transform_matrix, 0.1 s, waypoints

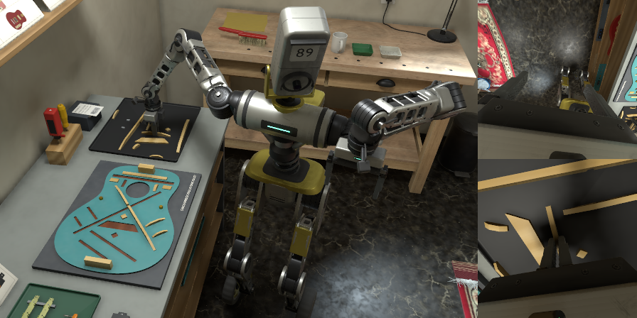R -110 -610 24, 0 0 -100, -97 -23 0, 7. L 342 265 424, 0 0 -100, 0 -100 0, 110. Base. Camera 1215 310 1181, -72 -29 -64, -39 92 3
right matrix: 0.225 -0.974 -0.001 -0.110 -0.974 -0.225 -0.001 -0.610 0.001 0.001 -1.000 0.024; gripper: 0.007
left matrix: 1.000 0.001 0.000 0.342 0.001 -1.000 0.000 0.265 0.000 0.000 -1.000 0.424; gripper: 0.110
base: 0.000 0.000 0.000

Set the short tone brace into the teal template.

right matrix: 0.225 -0.974 0.004 -0.108 -0.974 -0.225 0.006 -0.610 -0.005 -0.005 -1.000 0.046; gripper: 0.000
left matrix: 1.000 0.001 0.000 0.342 0.001 -1.000 0.000 0.265 0.000 0.000 -1.000 0.425
